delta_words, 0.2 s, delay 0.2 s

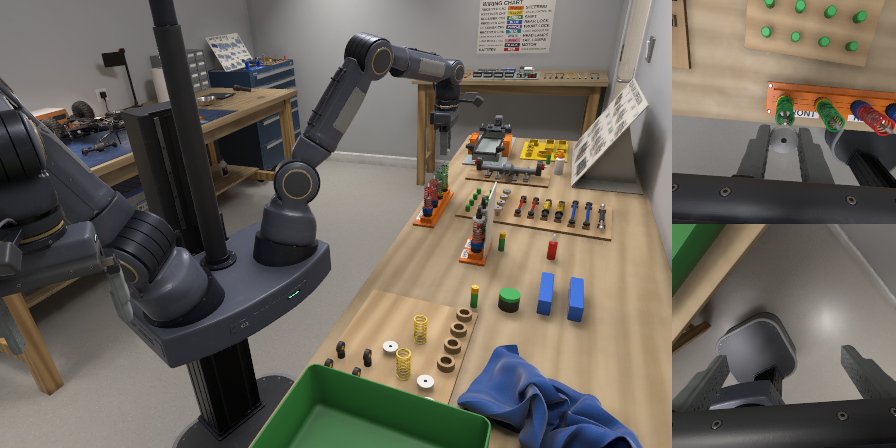R -344 334 427, 1 100 0, -92 1 -40, 110. L 301 432 1300, 0 100 0, -43 0 -90, 26. Base. Camera 589, -3 45 89, 100 7 0

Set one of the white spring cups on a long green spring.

R tipaway 0 L down 22 near 2 tipaway 0 close 6 B500500500
